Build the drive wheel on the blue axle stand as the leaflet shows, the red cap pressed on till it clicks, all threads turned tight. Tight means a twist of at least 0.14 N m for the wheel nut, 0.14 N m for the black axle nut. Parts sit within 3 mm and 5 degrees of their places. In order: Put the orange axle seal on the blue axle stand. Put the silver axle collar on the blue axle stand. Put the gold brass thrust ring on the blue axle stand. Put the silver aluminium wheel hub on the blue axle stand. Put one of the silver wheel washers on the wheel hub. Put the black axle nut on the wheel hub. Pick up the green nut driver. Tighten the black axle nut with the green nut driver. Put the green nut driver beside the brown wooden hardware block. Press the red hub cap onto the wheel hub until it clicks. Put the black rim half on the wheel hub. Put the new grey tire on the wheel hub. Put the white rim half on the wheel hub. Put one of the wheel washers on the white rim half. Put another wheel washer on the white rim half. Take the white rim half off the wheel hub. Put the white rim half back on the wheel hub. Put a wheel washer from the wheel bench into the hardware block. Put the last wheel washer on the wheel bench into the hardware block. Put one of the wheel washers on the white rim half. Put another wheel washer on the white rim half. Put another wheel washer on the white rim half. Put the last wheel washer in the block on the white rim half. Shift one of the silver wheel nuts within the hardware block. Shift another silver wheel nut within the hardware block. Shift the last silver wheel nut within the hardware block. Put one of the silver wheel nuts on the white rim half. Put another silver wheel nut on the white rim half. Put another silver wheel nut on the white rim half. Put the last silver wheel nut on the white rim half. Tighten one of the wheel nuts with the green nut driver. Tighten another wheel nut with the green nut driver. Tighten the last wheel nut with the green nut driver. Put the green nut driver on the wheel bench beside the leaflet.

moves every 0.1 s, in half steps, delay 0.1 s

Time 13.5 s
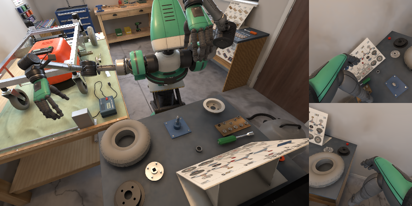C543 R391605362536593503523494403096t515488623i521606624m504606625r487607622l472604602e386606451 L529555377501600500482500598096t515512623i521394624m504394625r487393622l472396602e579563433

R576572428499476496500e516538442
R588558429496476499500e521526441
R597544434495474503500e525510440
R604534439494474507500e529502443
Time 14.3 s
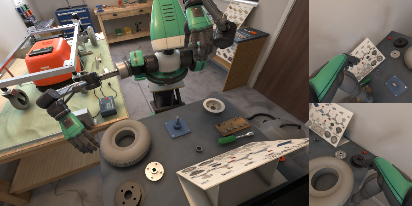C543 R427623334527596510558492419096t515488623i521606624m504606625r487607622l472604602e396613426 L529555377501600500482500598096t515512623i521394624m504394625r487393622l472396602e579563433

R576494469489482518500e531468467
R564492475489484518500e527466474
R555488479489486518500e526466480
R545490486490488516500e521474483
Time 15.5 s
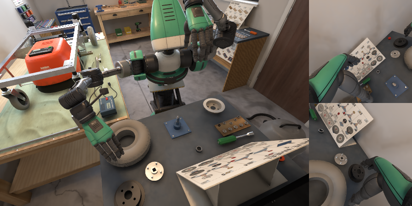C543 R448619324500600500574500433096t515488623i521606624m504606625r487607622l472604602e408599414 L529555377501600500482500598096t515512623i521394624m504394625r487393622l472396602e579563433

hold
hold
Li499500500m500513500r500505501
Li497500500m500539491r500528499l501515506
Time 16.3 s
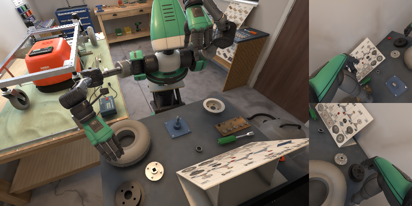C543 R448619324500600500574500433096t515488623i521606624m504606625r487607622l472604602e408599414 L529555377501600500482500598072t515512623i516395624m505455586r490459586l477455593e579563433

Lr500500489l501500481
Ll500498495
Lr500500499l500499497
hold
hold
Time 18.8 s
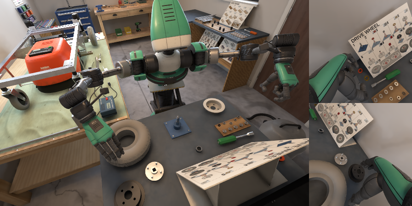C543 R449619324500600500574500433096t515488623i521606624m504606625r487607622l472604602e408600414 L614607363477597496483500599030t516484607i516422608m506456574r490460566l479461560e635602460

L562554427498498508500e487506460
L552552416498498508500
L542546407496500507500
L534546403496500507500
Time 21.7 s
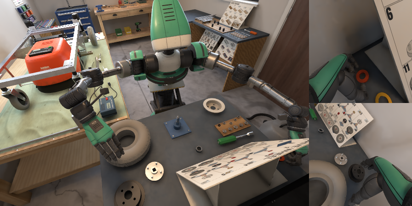C543 R449619324500600500574500433096t515488623i521606624m504606625r487607622l472604602e408599414 L633668328466594494483500599030t516484607i516422608m506456574r490460566l479461560e621623435

L500506500
hold
Lt499501500
Lt500499500i500501500
L500502500t500495500i500505500
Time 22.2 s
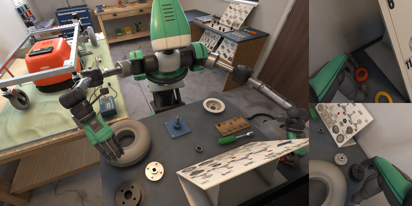C543 R448619324500600500574500433096t515488623i521606624m504606625r487607622l472604602e408599414 L633670328466594494483500599030t516484607i516422608m506456574r490460566l479461560e621624435

L500500500
Lt500495500i500505500
Lt500497500i501505500
Li501505500
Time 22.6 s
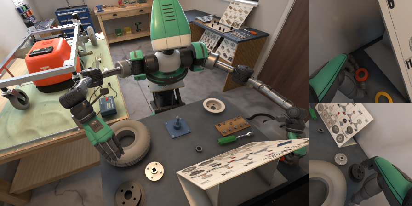C543 R448620324500600500574500433096t515488623i521606624m504606625r487607622l472604602e408599414 L633670328466594494483500599022t517479607i516427608m506456574r490460566l479461560e621624435

Lt499502499i500501499
Lt500499499i500502499m500500498r500500498l500500498
Li500501499m500500497r500500497
Lm500500497r500500497l501500497
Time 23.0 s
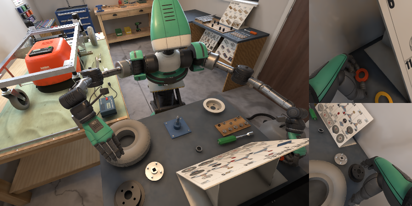C543 R448620324500600500574500433096t515488623i521606624m504606625r487607622l472604602e408599414 L633670328466594494483500599022t516480606i517429607m506456573r490460565l479461559e621624435

Lt500498500i500503500m500500497r500500497
Lm500500497r500499498l500499498
Lr500499498
Ll500499499
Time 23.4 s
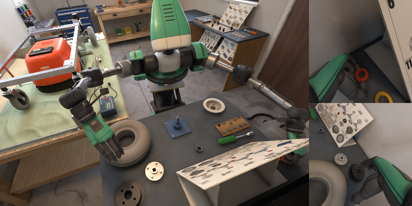C543 R448619324500600500574500433096t515488623i521606624m504606625r487607622l472604602e408599414 L633670328466594494483500599021t516479607i517429608m506456569r490459561l479460556e621624435

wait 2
L500498500
L500496500
L500494500
L500494500
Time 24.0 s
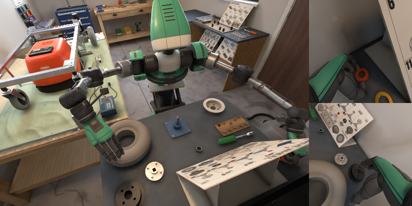C543 R449620324500600500574500433096t515488623i521606624m504606625r487607622l472604602e408599414 L633670328466594494483500599021t517479607i517429608m506456569r490459561l479459555e621624435

L500484502
L500472502
L500462500
L498462500
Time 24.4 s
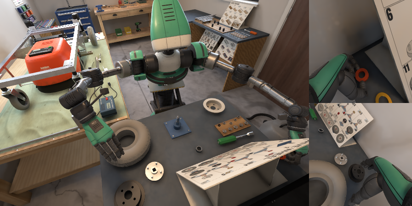C543 R449619324500600500574500433096t515488623i521606624m504606625r487607622l472604602e408599414 L633666328466594494483500599021t516479607i517429608m506456569r490459561l479459555e621623435

L498460500
L500460502
L500462502
L500462500
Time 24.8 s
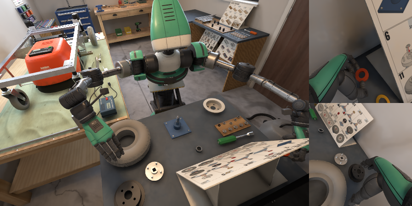C543 R448620324500600500574500433096t515488623i521606624m504606625r487607622l472604602e408599414 L633658328466594494483500598021t516479607i517429608m506456569r490459561l479459555e622620435

L500462500
L500460500e499476496
L500460502
L500460502
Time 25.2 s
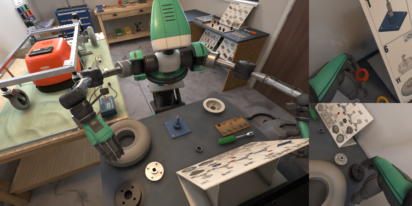C543 R449620324500600500574500433096t515488623i521606624m504606625r487607622l472604602e408599414 L633650328466594494483500599021t517479607i517429608m506456569r490459561l479459555e621616435

L500462500
L500462500502500500500
L500462500
L500462502
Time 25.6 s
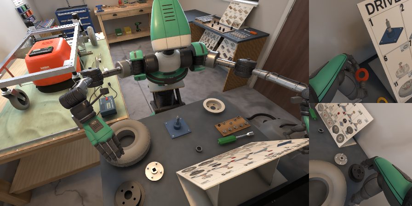C543 R449619324500600500574500433096t515488623i521606624m504606625r487607622l472604602e408600414 L633642328466594494483500598021t517479607i517429608m506456569r490459561l479459555e620612434

L500462502
L500462502
L496458501
L491454504
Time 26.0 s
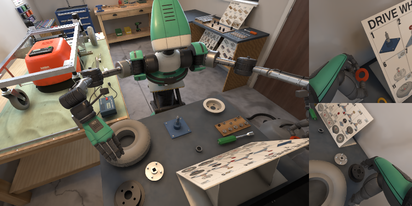C543 R449619324500600500574500433096t515488623i521606624m504606625r487607622l472604602e408600414 L633635328466594494483500598021t516479607i517429608m506456569r490459561l479459555e619609432

L468456511
L443466523500498500500
L419482533500496500500e549502566
L403494542500496500500e545504567
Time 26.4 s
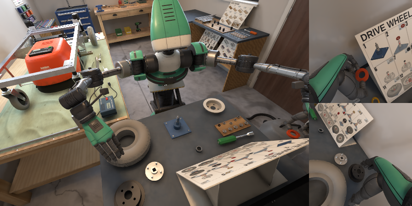C543 R448620324500600500574500433096t515488623i521606624m504606625r487607622l472604602e408600414 L624627332467594494481500598021t516479607i517429608m506456569r490459561l479459555e622607436

L397502550500496500500t501498499i501503498m500500499
L401504558500496500500i501504498r500499499l500500499
L411504568500496502500t501496499i501505498m500500498
L420504579501496502500r500499498l500500498
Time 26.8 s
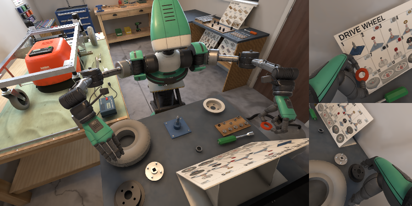C543 R448620324500600500574500433096t515488623i521606624m504606625r487607622l472604602e408600414 L604628343468594492478501598021t517479607i517430607m506456568r490459560l478459555e631608449

L422502582m500499498
L417502578502496500500t500496499m500499498r499500498
L407504565502496500500l500499499e508492527
L399504549502496500500
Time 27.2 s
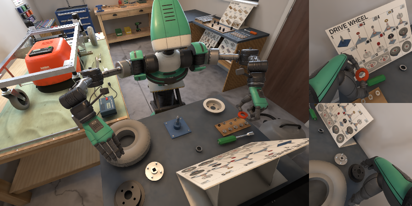C543 R449619324500600500574500433096t515488623i521606624m504606625r487607622l472604602e408600414 L588628360467594491474500597021t517478607i517430607m506455565r490458558l478459553e636609459

L393502533
L387504521502496500500
L386502517
L386502517500496502500e470480439
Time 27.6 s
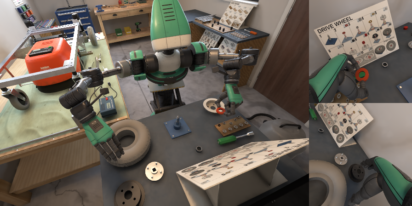C543 R449620324500600500574500433096t515488623i521606624m504606625r487607622l472604602e408599414 L566629368468594491472500596021t517478607i517430607m506455565r489458558l478458553e634607456

L386502517500496502500e465476435
L386504517
L388504517502496500500
L388504517
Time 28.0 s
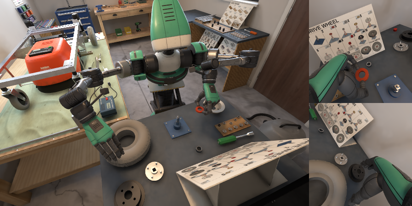C543 R448620324500600500574500433096t515488623i521606624m504606625r487607622l472604602e408600414 L543630372468594490469500595021t517478607i517430607m506455565r489458558l478458553e626603443

L395508517500496500500e436478433
L407514516500496500500e438484441
L435524511r500499499e456494460
L467538506t499497499i500504499r500499500e477510478
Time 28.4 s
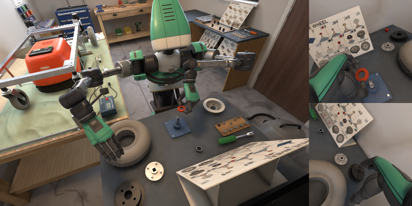C543 R448620324500600500574500433096t515488623i521606624m504606625r487607622l472604602e408599414 L523632376468594489466500594021t517478607i517430607m506455565r489458558l478458553e613599429

L489530501500500502500m500500501l501501500e494512492
Lr500501502l501501501e499508498
Lt500498499m500501502l501501502
Lm500501502
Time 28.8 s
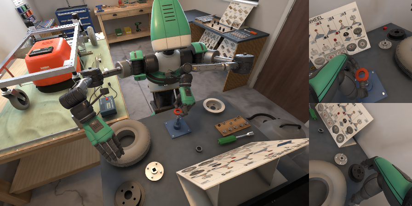C543 R449619324500600500574500433096t515488623i521606624m504606625r487607622l472604602e408600414 L520637376468594489466500594021t517478607i517430608m506455566r490458559l479459553e610600426

Lr500500501
L502500500
L502504500
L504516501
L504528501500498498500
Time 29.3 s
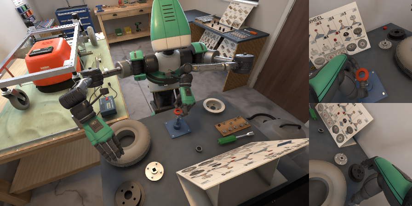C543 R448619324500600500574500433096t515488623i521606624m504606625r487607622l472604602e408600414 L520637376467594489466500594020t517478607i517430608m506456567r490458560l479460554e610601426

L504534501
L501534502
L501530502498500500500
L501524502
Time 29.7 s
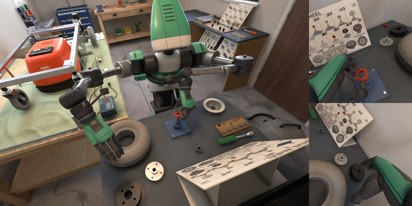C543 R448620324500600500574500433096t515488623i521606624m504606625r487607622l472604602e408600414 L521644377468594489465500594020t517478607i517430608m506456567r490458560l479460554e611604426

hold
L500502500
hold
hold
L498504500
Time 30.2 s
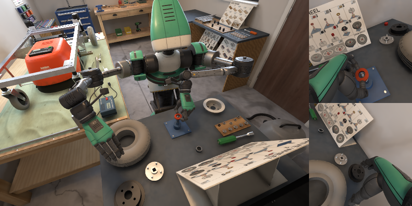C543 R448619324500600500574500433096t515488623i521606624m504606625r487607622l472604602e408600414 L521647377468594488465500594020t517478607i517430608m506456567r490458560l479460554e611605426

L498512500e500498500
L498518500
L500520502
L500528502
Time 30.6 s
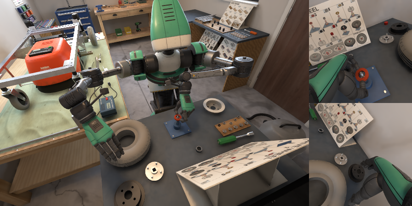C543 R448619324500600500574500433096t515488623i521606624m504606625r487607622l472604602e408599414 L521649377468594488465501594020t517478607i517430608m506456567r490458560l479460554e611605426

L502538500
L500544500
L500540500
L500532500
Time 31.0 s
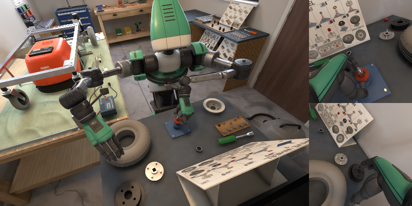C543 R448620324500600500574500433096t515488623i521606624m504606625r487607622l472604602e408599414 L521657377468594488465500594020t517478607i517430608m506456567r490458560l479460554e611609425

L500522500
L500514500
hold
hold
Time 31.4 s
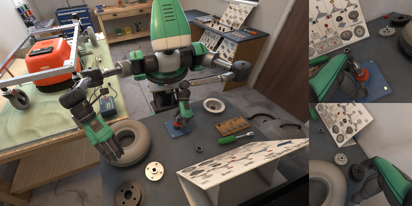C543 R448619324500600500574500433096t515488623i521606624m504606625r487607622l472604602e408599414 L521662377468594488466500594020t517478607i517430608m506456567r490458560l479460554e611612425

hold
Lt500499500i500502500
Lt500500501i500501500
Lt500501500i500499500
Lt500502500i500498500
Lt500503500i500498500
Lt498503500i500497499
Lt498505501i499495500m500500503r500500502l500500502
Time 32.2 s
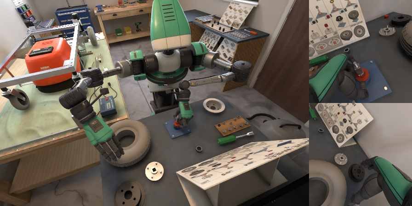C543 R448620324500600500574500433096t515488623i521606624m504606625r487607622l472604602e408599414 L521662377468594488465500594024t517481606i517427608m506456567r490458560l479460554e611612425

Lt499503500i499496500m500500505r500502503
Lm500500505r500502503l500500503
Lr500501503
Lm500500502
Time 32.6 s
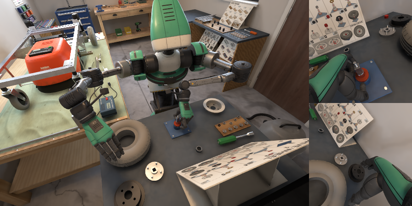C543 R448619324500600500574500433096t515488623i521606624m504606625r487607622l472604602e408599414 L521662377468594488465500594029t516484607i516423608m506456573r490460564l478460557e611612425

Lr500500502l500500501
L500492500
L500482502l500501501e500486500
L501468502e501478502
L502456500l501501501e503474505
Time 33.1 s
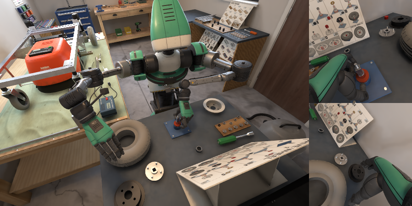C543 R448620324500600500574500433096t515488623i521606624m504606625r487607622l472604602e408600414 L521660377468594488465501594029t516484607i516423608m506457574r490460566l478460559e611611425

L500446500
L500444502
L500444502
L500442500
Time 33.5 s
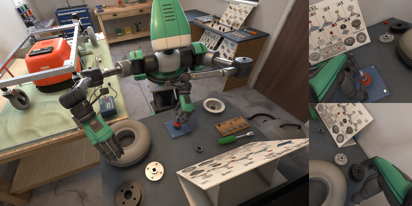C543 R448619324500600500574500433096t515488623i521606624m504606625r487607622l472604602e408599414 L521649377468594488465501594029t516484607i516423608m506457574r490460566l479461560e611606426

L500444500
L500452502
L500468502e501480504
L500484500
